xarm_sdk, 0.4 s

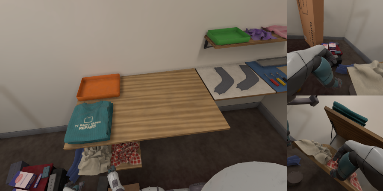R 692 162 532, 57 -11 -81, 80 -13 58, 36, tips 21 30 153, 30 86 155, 6 86 155. L 796 421 483, 57 -28 -77, -44 -90 0, 63, tips 22 -13 153, 30 -97 155, 6 -97 155. Base. Camera 249 92 1660, 63 -32 -71, -51 -86 -6
right.set_servo_cartesian([691.6, 162.3, 531.6, 144.4, 0.6, 80.3])
right.set_gripper_position(254)
right.move_thumb(21.1, 30.2, 153.3)
right.move_index(29.9, 86.0, 154.6)
right.move_middle(6.0, 86.4, 154.6)
left.set_servo_cartesian([796.2, 421.4, 483.0, -179.8, -39.4, -26.2])
left.set_gripper_position(453)
left.move_thumb(21.7, -12.9, 153.4)
left.move_index(29.7, -96.5, 154.8)
left.move_middle(6.0, -96.8, 154.7)
base.move(0.0, 0.0, 0.0)

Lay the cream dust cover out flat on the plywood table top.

right.set_gripper_position(255)
right.move_thumb(21.3, 30.0, 153.3)
left.set_servo_cartesian([796.3, 422.4, 468.0, -179.7, -45.5, -25.9])
left.set_gripper_position(368)
left.move_thumb(20.7, -18.3, 153.4)
left.move_index(29.7, -93.1, 154.8)
left.move_middle(6.0, -93.2, 154.6)
